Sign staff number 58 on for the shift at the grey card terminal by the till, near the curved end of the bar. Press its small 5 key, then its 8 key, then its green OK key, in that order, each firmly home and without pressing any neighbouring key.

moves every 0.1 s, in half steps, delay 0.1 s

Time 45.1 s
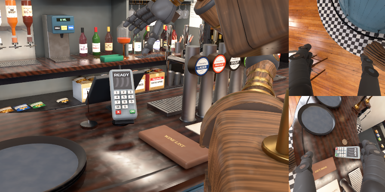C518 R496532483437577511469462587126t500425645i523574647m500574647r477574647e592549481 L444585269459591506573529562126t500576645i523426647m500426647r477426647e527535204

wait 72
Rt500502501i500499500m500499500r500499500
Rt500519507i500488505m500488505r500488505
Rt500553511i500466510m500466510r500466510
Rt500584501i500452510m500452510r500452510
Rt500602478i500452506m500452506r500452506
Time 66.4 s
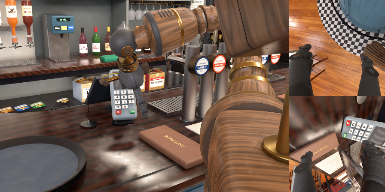C518 R495582485515584552463456582126t500424645i523574647m500574647r477574647e569514468 L444585269459591506573529562126t500576645i523426647m500426647r477426647e527535204

done
